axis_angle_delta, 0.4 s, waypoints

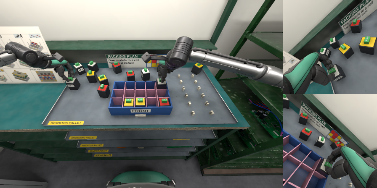R 530 -108 116, 2 -2 -100, 100 2 2, 9, tips 15 34 124, 23 58 125, 6 58 125, -10 43 56, -22 42 51. L 581 385 85, 0 0 -100, -100 2 0, 18, tips 15 -31 124, 24 -63 125, 7 -64 125, -10 -40 66, -21 -39 60. Base. Head -1 43. Camera 125 -1 461, 66 -1 -75, -1 -100 0

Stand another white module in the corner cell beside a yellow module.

right position: -0.1 0.0 -2.8; gripper: 0.0; thumb: 0.1 2.0 -0.7; index: -0.2 -1.1 -0.4; middle: -0.1 -1.0 -0.5; ring: 0.0 0.0 0.0; little: 0.1 -0.1 0.1
left position: -0.1 0.0 -0.2; rotation: 0.70 -0.69 -0.21 0.1; gripper: 0.0; thumb: 0.0 -0.6 0.0; index: 0.0 0.6 0.0; middle: 0.0 0.7 0.0; ring: 0.0 0.0 0.0; little: 0.1 0.0 0.0
base: 0.0 0.0 0.0
